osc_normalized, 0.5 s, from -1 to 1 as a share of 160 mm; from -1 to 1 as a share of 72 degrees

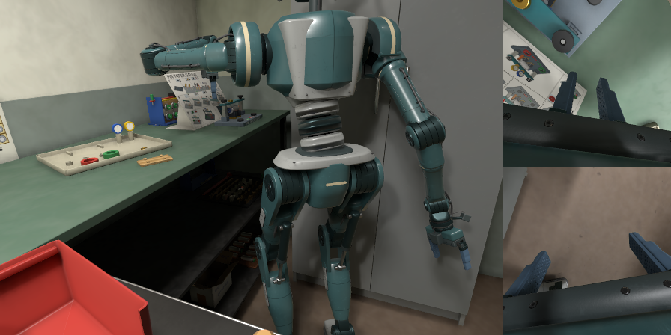R -155 -444 494, -27 -21 -94, -96 -5 29, 110. L 446 285 1050, 1 0 -100, -100 6 -1, 29. Base. Camera -870 368 1181, 93 -16 -34, -19 -98 -5

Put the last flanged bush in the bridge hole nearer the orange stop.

[0.000, 0.000, 0.000, 0.000, 0.000, 0.000, -1.00, -0.559, 0.496, -0.133, 0.001, 0.005, -0.187, 0.48, 0.000, 0.000, 0.000]
